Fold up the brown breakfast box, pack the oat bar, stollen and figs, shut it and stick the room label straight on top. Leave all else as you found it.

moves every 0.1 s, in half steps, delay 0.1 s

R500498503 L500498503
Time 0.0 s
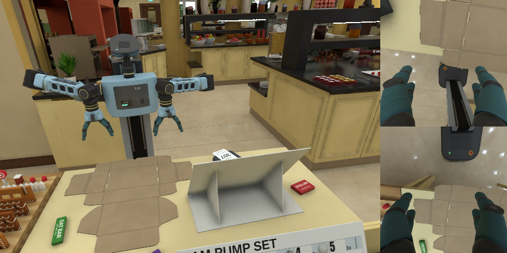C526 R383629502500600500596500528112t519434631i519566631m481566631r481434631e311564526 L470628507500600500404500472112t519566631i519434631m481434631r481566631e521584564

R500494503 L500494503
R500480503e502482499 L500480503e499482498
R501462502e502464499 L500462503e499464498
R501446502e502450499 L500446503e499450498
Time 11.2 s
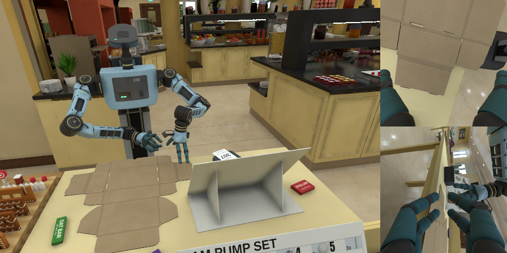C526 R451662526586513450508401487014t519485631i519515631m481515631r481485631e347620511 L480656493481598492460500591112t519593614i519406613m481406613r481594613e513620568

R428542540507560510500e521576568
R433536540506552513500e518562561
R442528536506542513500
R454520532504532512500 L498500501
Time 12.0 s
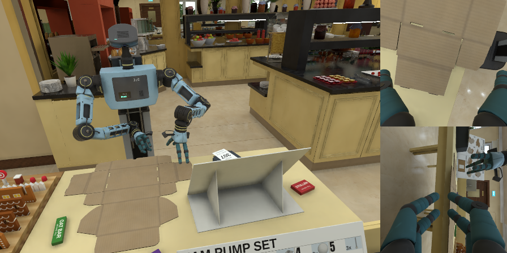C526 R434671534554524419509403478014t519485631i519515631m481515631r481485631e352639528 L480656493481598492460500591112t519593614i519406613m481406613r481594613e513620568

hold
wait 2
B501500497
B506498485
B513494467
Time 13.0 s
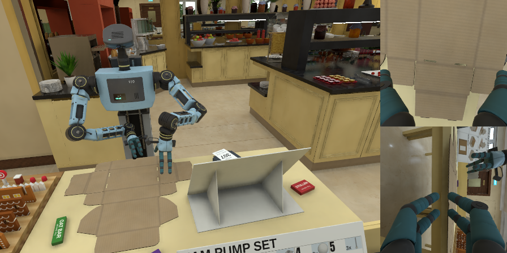C526 R421671521540524412506403476014t519485631i519515631m481515631r481485631e341639527 L461657473480598495474500597112t519593614i519406613m481406613r481594613e506620546

B514494463
B507497482
hold
hold
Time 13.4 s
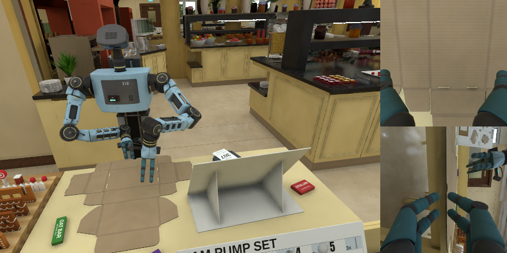C526 R413671514532524408504403476014t519485631i519515631m481515631r481485631e332639528 L448656463480598497483500599112t519593614i519406613m481406613r481594613e499620528

hold
hold
hold
hold
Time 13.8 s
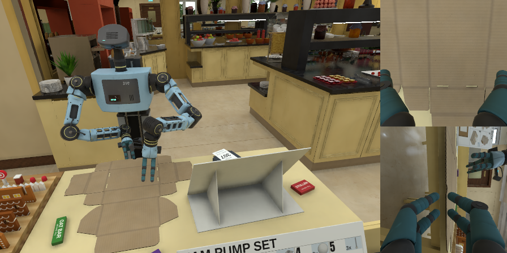C526 R413671515532524408504403476014t519485631i519515631m481515631r481485631e332639528 L448656463480598496483500599112t519593614i519406613m481406613r481594613e499620529

hold
R505500504 L500530503
R508502504e502510513 L500562503
R511502505e501514519 L498580504
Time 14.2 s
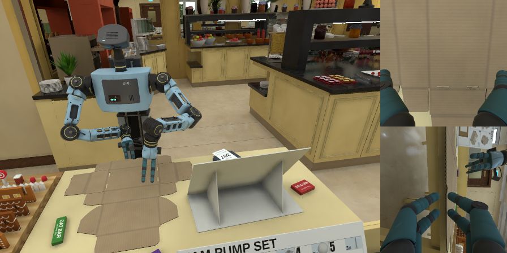C526 R414671515532524408504403476014t519485631i519515631m481515631r481485631e332639528 L448659464480598497483500599112t519593614i519406613m481406613r481594613e499621529

R509502506e498514521 L498574504
L498558504
L500544503
L500526503
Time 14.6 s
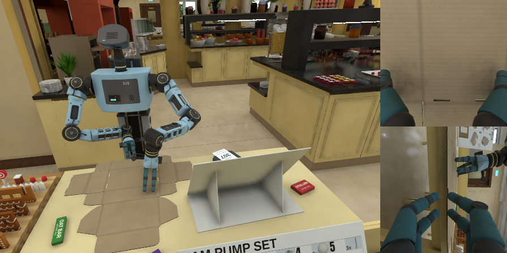C526 R415672516532524408504403476014t519485631i519515631m481515631r481485631e332641531 L448671464480598497483500599112t519593614i519406613m481406613r481594613e498624531

hold
hold
hold
hold
Lr500499501
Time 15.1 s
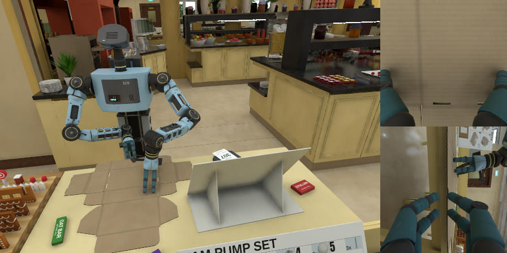C526 R415672516532524408504403476014t519485631i519515631m481515631r481485631e332641531 L448672464480598496483500599112t519593614i519406613m481405613r481595612e497625531

R499500498
hold
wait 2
L491508501
L483508500r500498502
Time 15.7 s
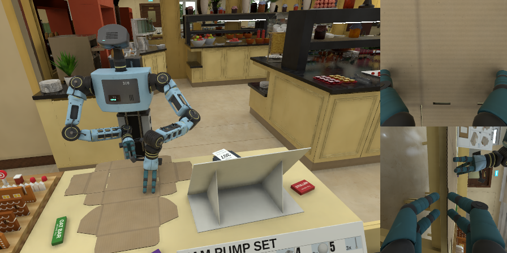C526 R415672515532524408504403476014t519485631i519515631m481515631r481485631e332641531 L448672464480598496483500599112t519593614i519406613m481405613r481595612e497625531

L474508498
L472508498m500501501r500497503
L477506499
L486506500r500495504
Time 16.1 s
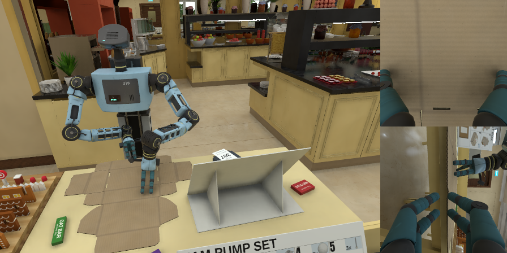C526 R415672515532524408504403476014t519485631i519515631m481515631r481485631e332641531 L445673463480598496483500599112t519593614i519406613m481404611r481597610e495625530

Lr500495505
Lm500503503r500494505
hold
Lm500504504r500494505
Lm500505504r500494505
Lm500505505
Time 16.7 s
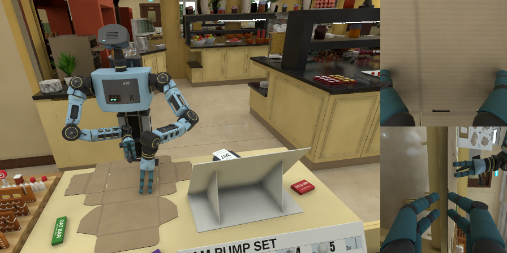C526 R415672515532524408504403476014t519485631i519515631m481515631r481485631e332641531 L444672463480598497483500599112t519593614i519406613m481404611r481595612e495626530

Lm500505505
Lm500505505
Lm500506505r500494505
Lm500507506
hold
L496508501
Lm500506505
L491508501
L483508500
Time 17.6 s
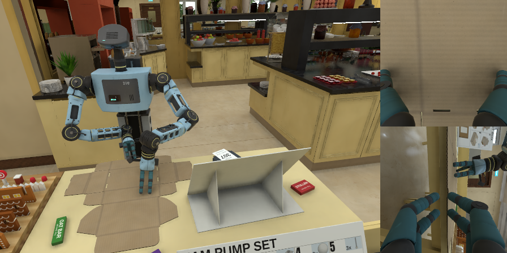C526 R415672515532524408504403476014t519485631i519515631m481515631r481485631e332641531 L444672463480598497483500599112t519593614i519406613m481405612r481595612e494625530

L474508498
R497500500 L471508496r500494505
L474510498
hold
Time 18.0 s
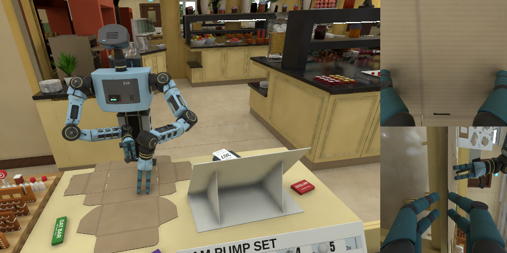C526 R415672515532524408504403476014t519485631i519515631m481515631r481485631e332641531 L441672462480598496483500599112t519593614i519406613m481406613r481594613e493626529

L488510501
hold
Lm500504503
hold
R498500497
R500500478 Lm500503502r500495504
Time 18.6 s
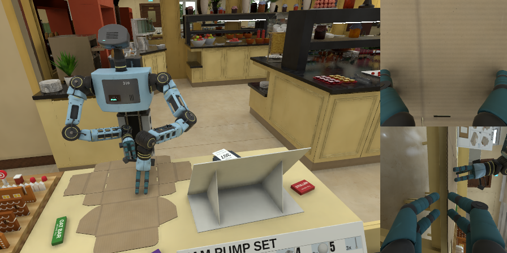C526 R415672515532524408504403476014t519485631i519515631m481515631r481485631e332641531 L440672462480598496483500599112t519593614i519406613m481407614r481594613e492626528

R500500458
R503500444 Lm500502502
R506496445503500500500
R505488458515500504500e491480477
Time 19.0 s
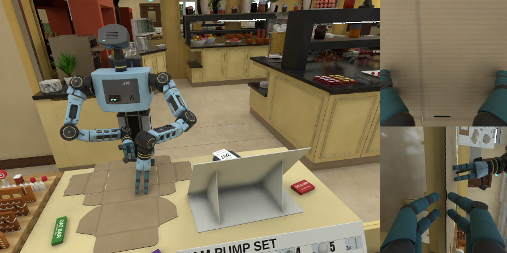C526 R416672508532524408504403476014t519485631i519515631m481515631r481485631e330640530 L440672462480598496483500599112t519593614i519406613m481406613r481594613e492626528

R502478472529500507500e487478478 Lm500502502
R502472482539500507500e484478477
R502470486543500506500 Lr500496503
R503472483546500507500
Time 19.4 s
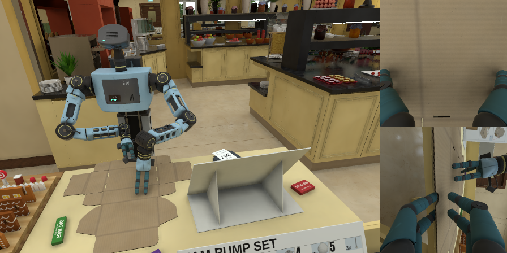C526 R416669503531540413507408461015t519484631i519515631m481515631r481485631e329637526 L440672462480598497483500599112t519593614i519406613m481405612r481594613e492626528

R502474479546500507500
R503478476546500507500t500503500 Lm500504503r500497503
R505482472545500508500t500504499e501478477
R507486471545500508500e506478477 Lm500504503r500497502
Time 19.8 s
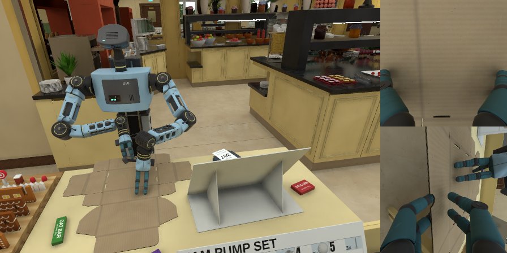C526 R416666500528563428511423437018t519482632i519515631m481515631r481483632e327634523 L440672462480598497483500599112t519593614i519406613m481406613r481594613e491626528

R505488469545500508500t500506498r500503499e510478476
R505490469546500507500 Lm500502502
R504494468546500507500t500507498
R504496468546500507500t500507498 Lm500502502r500498502
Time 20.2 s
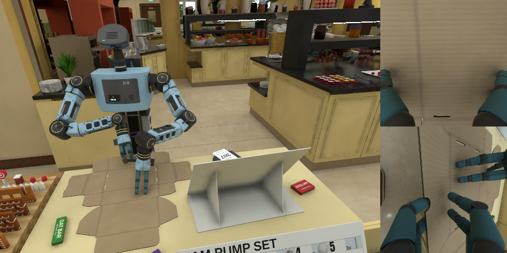C526 R417665496525581447515443419017t519482632i519515631m481515631r481484631e328630520 L439672462480598497483500598112t519593614i519406613m481406613r481593614e491626528

R504498471543502506500t500507498
R503498481532502504500t500507498 Lr500499501
Rr500500501
R501498494r500499500
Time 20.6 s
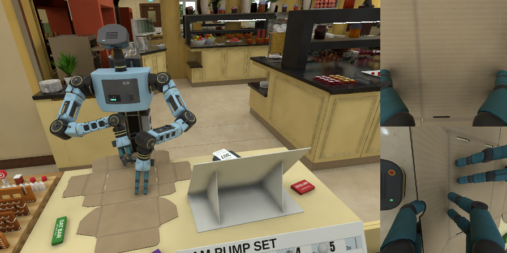C526 R418665493522592467516463409015t518484631i519515631m481515631r481486631e331629517 L439672462480598497482500598112t519593614i519406613m481405612r481594613e491626528

Rt500506498
Rt500506498
hold
Rt500502500i500495500m500495500r500505500 L498508504t500487509i500513509m500515510r500486509
R499500498503500500500t500501500r500504500 L498506504m500514510
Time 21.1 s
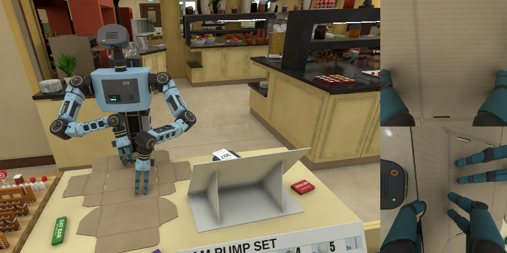C526 R418665493522592468517464408014t518485631i519515631m481515631r481485631e331628517 L439672462480598497482500598112t519593614i519406613m481405612r481594613e491626528

Rt500501500i500495500m500495500r500504500 L498504504t500487508i500513508m500514509
R497502500506500501500t500501500i500495500m500495500r500499500 L501506502t500490506i500511507m500513509r500487509
R496504501506498501500i500495500m500495500r500498500 L500506500t500490506i500510506m500513508r500487508
R496504501507498503500i500495500m500495500 L501504502t500487507i500513508m500513508r500487508
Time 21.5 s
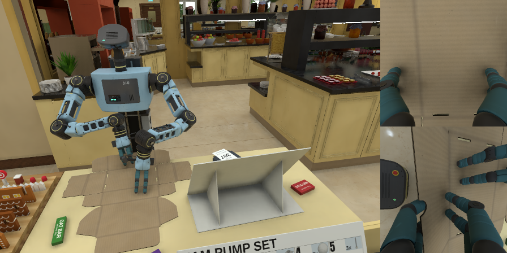C526 R418665493522593469517466408010t518484632i519510631m481510631r481487631e331628517 L439671462480598497483500599112t519579624i519420623m481412617r481589617e492626528

R494502499509498503500t500510496i500489494m500489494r500514494 L504488502t500486506i500514507r500487508
R496500498519500503500t500519492i500479487m500477486r500527487 L512464504t500487505i500514505m500513508r500487508
R494498495529500507500t500524488i500471479m500467477r500533480 L526440513499500506500t500490503i500514503m500511507r500489507
R495498493537500508500i500473480m500467477r500529483 L546424531496498515500t500488501i500511501m500513508r500487508
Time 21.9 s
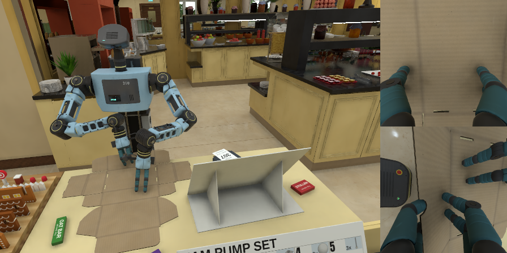C526 R418665493521594475519471406000t518487630i519504630m481508631r481491629e332628517 L440669462480598497483500599112t519565630i519433630m481421623r481579623e493625528

R497498495543500509500t500519490 L564432553494498526500t500487500i500513500m500512506r500488506
R497498495546502510500i500474481r500527483 L576456571494498536500t500488500i500512500m500512504r500488504
R497498495546502510500m500469479 L580476580493498542500t500488500i500512500m500512502r500488502
R495498496545502508500 L581486585492498545500t500488500i500512500m500513500r500487500
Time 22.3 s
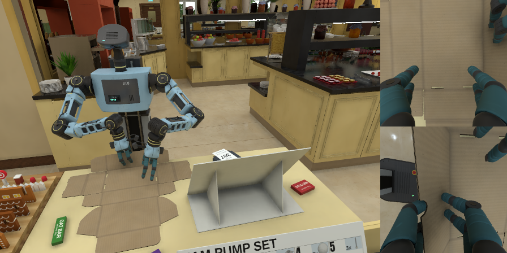C526 R417664492517599496519492402000t518489630i519503629m481507630r481492629e336626514 L449658469468594493482501598086t519551631i519448631m481435631r481565631e505623538

R486500508541502506500i500474482m500468477 L579488586490496546500t500490500i500512500m500511500r500488500
R474500525533502506500e499498498 L579488586490496546500t500495500i500505500m500511500r500489500
R464502540525502504500e480502502 L572488586490498546500t500497500i500505500m500511500r500488500
R462502546519504503500e467498501 L559490588491498543500m500511500r500488500e520470627
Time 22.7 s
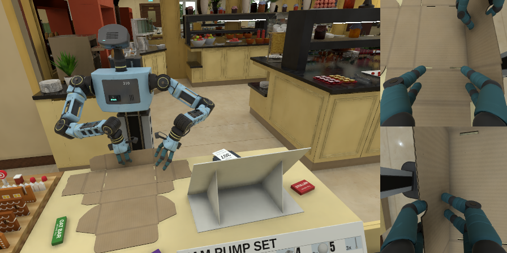C526 R416663493513598518519515403000t518489630i519503629m481507630r481492629e339625513 L463656483444582487479502598062t519538631i519460631m481449631r481551631e520617562

R461502549519504503500e461494500 L542496595491500543500m500511500r500490500e483520629
R458502549519504503500i500475483m500469479e457488498 L525508609493498542500t500492499i500513499m500510500r500490500
R462502543518504505500e462488497 L509516625493498542500t499500500i500501500m500501500r500498500
R475504530e476492500 L493522634493496539500t500502500i500498500m500501500r500499500
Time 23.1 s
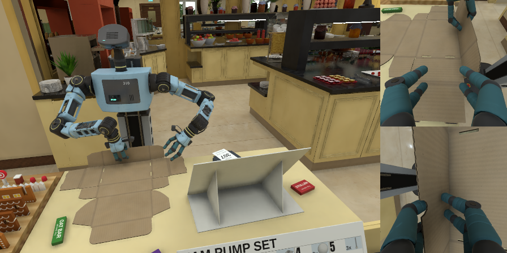C526 R409663501511596527517525405000t518488630i519503629m481507630r481492629e333624513 L471655499426564481477502597054t519535631i519465631m481462631r481538631e520617585

R486504515508502501500 L482524635492498537500
R493502507m500468477 L476526634492498537500
L471526623494498536500
L459522599496498529500e409516576
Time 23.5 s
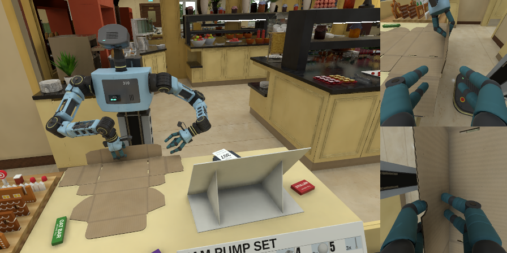C526 R406663504511594531516530406000t518489630i519503629m481507630r481492629e329623513 L469659521414545477475502597057t519537631i519464631m481462631r481537631e505622608

L448518565496500522500e424520548
L436512527e449522521
L432508501
L431504485
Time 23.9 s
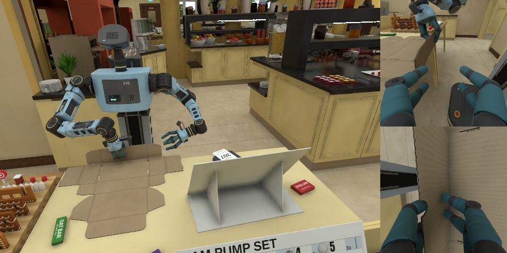C526 R406663505511594532516530406000t518489630i519503629m481507630r481492629e329623513 L461662534409531474473501596057t519537631i519463631m481462631r481537631e492625619

L440502483
L459500490
hold
hold
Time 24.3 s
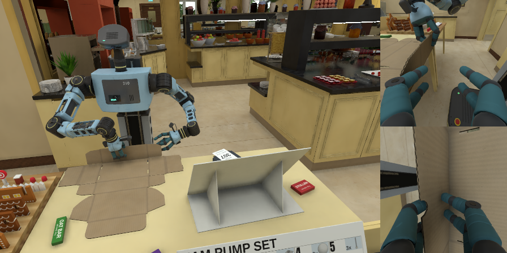C526 R406663505511594532516530406000t518489630i519503629m481507630r481492629e329623513 L451663531408531475474500597057t519537631i519463631m481462631r481537631e490627618

hold
Ri500476484
hold
hold
L498500501
hold
L497500500
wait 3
L504496475500498500500
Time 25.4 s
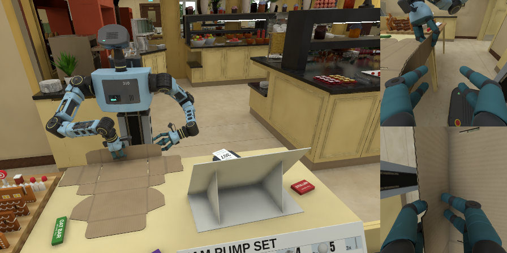C526 R406663505511594532516530406000t518489630i519503629m481507630r481492629e329623513 L450663531408531475474500597057t519537631i519463631m481462631r481537631e490628618

L509492447
L506486425
L496484417499498498500
L476482419
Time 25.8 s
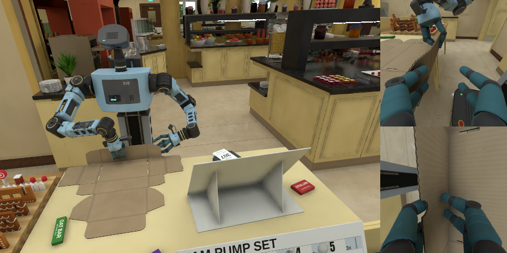C526 R406663504511594532516530406000t518489630i519503629m481507630r481492629e329623513 L451662522408531475473500596056t519537631i519465631m481462631r481537631e493631612

L455484429i500497500
L435488445
L423494466i500495501
L417498489
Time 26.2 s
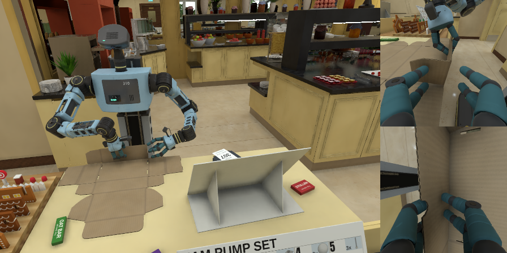C526 R406663504511594532515530406000t518489630i519503629m481506630r481492629e329623513 L444660510409531474473500596057t519537631i519464631m481462631r481537631e496636601

Ri500477485m500468476r500528482 L421502509
L434504524
L447506532
L463506531
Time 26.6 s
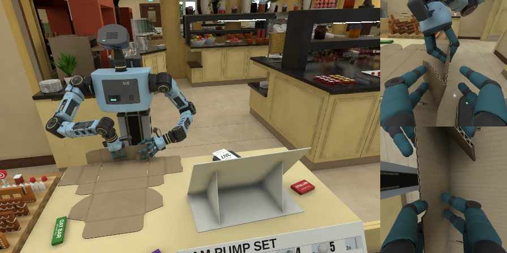C526 R406663504511594532515530406000t518489630i519503629m481506630r481492629e329623513 L431660511409531474472501596060t519537631i519461632m481462631r481537631e493639600

L476504524i500501499
L487502516i500502499m500502499
L496500508
L505498494i500501500
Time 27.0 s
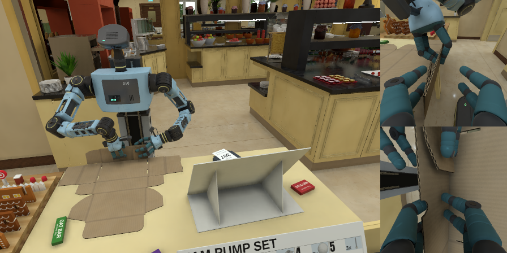C526 R406663505511594532515530406000t518489630i519503629m481506630r481492629e329623513 L427661515409531473472501596058t519537631i519462631m481461631r481537631e491638604

L519494482m500503500
L545492471
L572490467
L587492478
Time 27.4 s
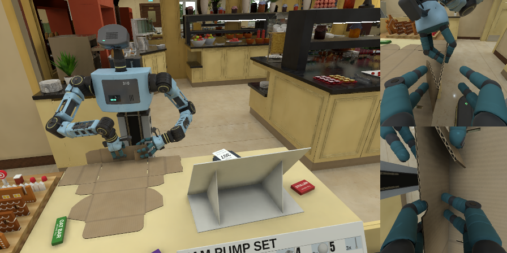C526 R406663505511594532515530406000t518489630i519503629m481506630r481492629e329623513 L432660511409531474473501596058t519537631i519463631m481463631r481537631e492638602

L585494497m500500501
L559496505m500499500
L529498507498500501500
hold
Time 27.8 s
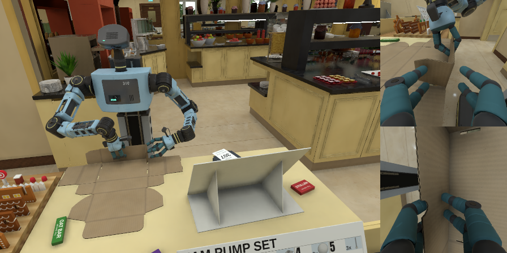C526 R406663505511594532515530406000t518489630i519503629m481506630r481492629e329623513 L445659510409531474472501596058t519537631i519463631m481463631r481537631e496637600

hold
L500500503
hold
Ri500478486
L514488502507498500500t500488500i500512500m500512500r500488500
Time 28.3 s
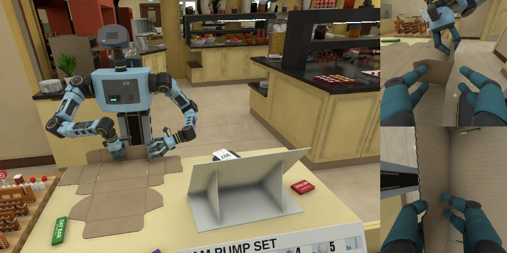C526 R406663505511594532515530406000t518489630i519503629m481506630r481492629e329623513 L445659510409531474473501596058t519537631i519463631m481463631r481537631e496636601

L543470502516496501500
L567454498527492501500t500488500i500512500m500512500r500488500
R500504503498500501500 L580448488536490502500t500497499i500505499m500505499r500494499
R500506503496500501500 L573456471541488503500t500489497i500517495m500516495r500483495
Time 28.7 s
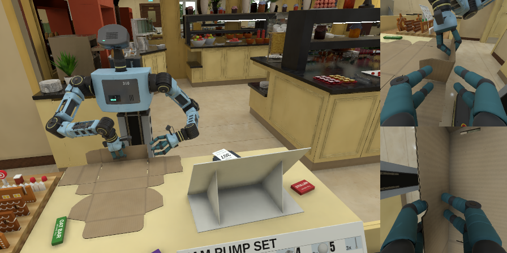C526 R406663505511594532515530406000t518489630i519503629m481506630r481492629e329623513 L451655510409532474470494595036t519525631i519473631m481473631r481527632e499634601

R499506506494500499500 L558470454542486505500t500497499i500505499m500505499r500494498
R499508506492500499500 L544482440544486504500t500490498i500514496m500514496r500485495
R499510506489500498500 L532492431544486504500t500503502i500495502m500495502r500505502
R499510506489500498500 L527496427544486504500
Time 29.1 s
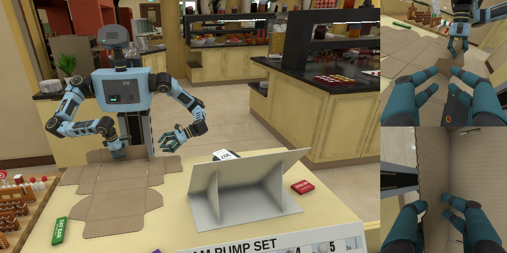C526 R406663505511595529515527405000t518489630i519503629m481506630r481492629e328624514 L462650503410537476464470588018t519518629i519484629m481484629r481515628e507631593

R499512506489500498500 L525498427544486504500
R499512506489500498500 L523500425544486504500
R499512506489500498500 L525500424544484504500
R499512506489500498500 L525500424544484501500
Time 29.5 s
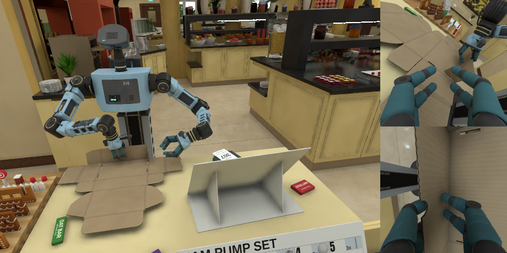C526 R406664505513597521516519403000t518489630i519503629m481506629r481492629e326624514 L467649491411540480460447574027t519521631i519479631m481479630r481521631e514628578

R499512506489500498500i500479487 L523500425544484501500
R499512506490500500500 L522502426544486501500
R499512506490500500500 L517508430543486502500
R499512506493500500500 L510518437543486502500
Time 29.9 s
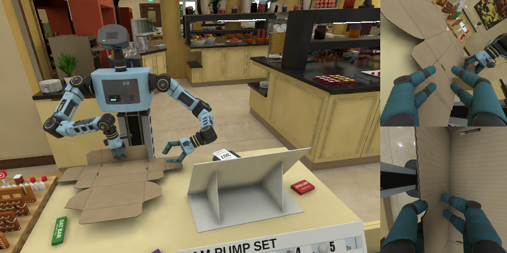C526 R406665506514598514516512402000t518489630i519503629m481506629r481492629e325624515 L471650478411543484455429554027t519522631i519478631m481478631r481521631e515626563

R498512504494500499500 L502532447543484502500
L493546459544486501500
R500508503 L486556466543486502500
L486550476536488502500
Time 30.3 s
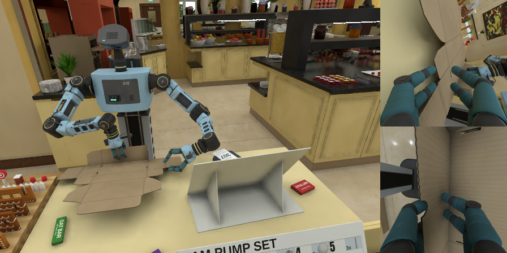C526 R406666506515598509516507402000t518489630i519503629m481506629r481492629e324625516 L473655469411545488454417530027t519522631i519478631m481478631r481521631e511626551

L488530486522492500500
hold
hold
L498500501
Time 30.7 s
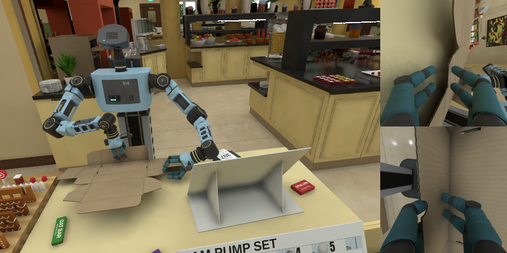C526 R406666506515598509516507402000t518489630i519503629m481506629r481492629e324625516 L471661465412546491453413514027t519522631i519478631m481478631r481521631e507627545

Ri500479488r500529481
hold
R498506501
R498504501
hold
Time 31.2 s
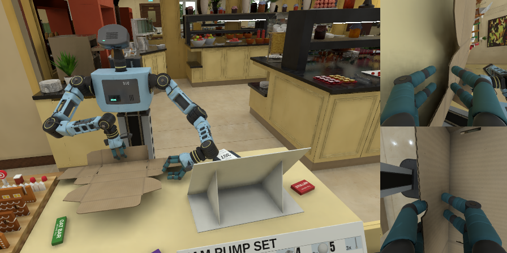C526 R406666506515598509516507402000t518489630i519503629m481506629r481492629e324625516 L471661465412546491453413514027t519522631i519478631m481478631r481521631e507627545

hold
hold
hold
L477500494501508509500t500495500i500504500m500504500r500496500
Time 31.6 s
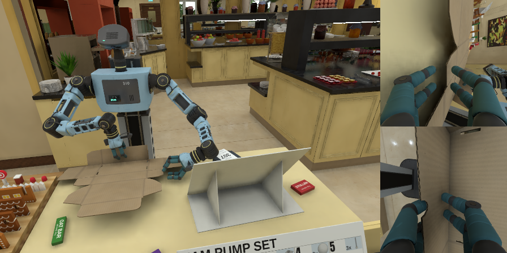C526 R406666506515598509516507402000t518489630i519503629m481506629r481492629e324625516 L471661465412546491453413514027t519522631i519478631m481478631r481521631e507627545

L456500489504516519500
L440500483503522525500t500495500i500504500r500496500
L440500483504522524500t500495500i500504500m500504500r500496500
L456500489501516516500t500495500i500504500m500504500r500496500
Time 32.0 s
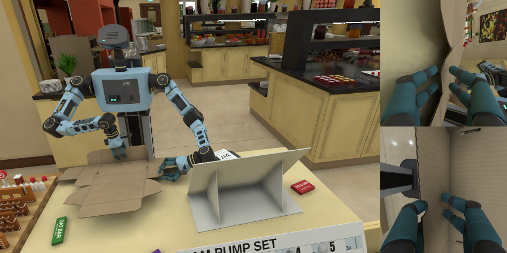C526 R406666506515598509516507402000t518489630i519503629m481506629r481492629e324625516 L464661463407537500464408516018t519516631i519482631m481482631r481517631e502627539

L475498496t500495500i500504500r500496500
Lt500495499i500504500m500504500r500496500
Lt500495500i500504501m500504501r500496501
Lt500495500i500504500r500496500
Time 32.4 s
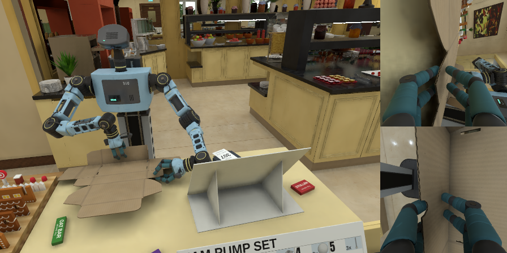C526 R406666506515598509516507402000t518489630i519503629m481506629r481492629e324625516 L460661462405532505470406518007t519510631i519487631m481486631r481513631e497627533

R498506501503500500500 L500500503494500499500t500496500i500505500m500504500r500495500
R499504498508500501500 L498500504481500497500t500496500i500505500m500506500r500494500
R500502497514500502500 L498502504467500494500t500500499i500501500r500495500
R499500496518502505500 L499502506458500493500t500496498i500507497m500506498r500495498
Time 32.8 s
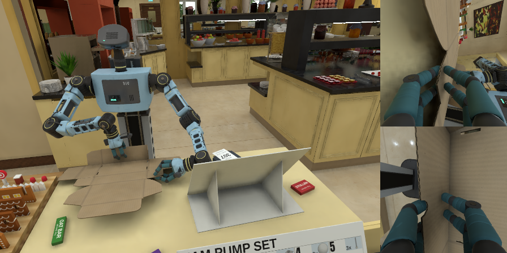C526 R406665506515598511516509402000t518489630i519503629m481506629r481492629e324625516 L460661462406533503469408523001t519506631i519489632m481490632r481508631e497627534

R501498494521502505500i499480488m500468475 L497504507454500493500t500488494i500521489m500517491r500482490
R500496493522500504500 L497506509452500494500t500481489i500532480m500528481r500471480
R500494493522500504500 L496508512451500493500t500481488i500535477m500530479r500468477
R501494494522500504500 L496508512451500493500t500483489i500535476
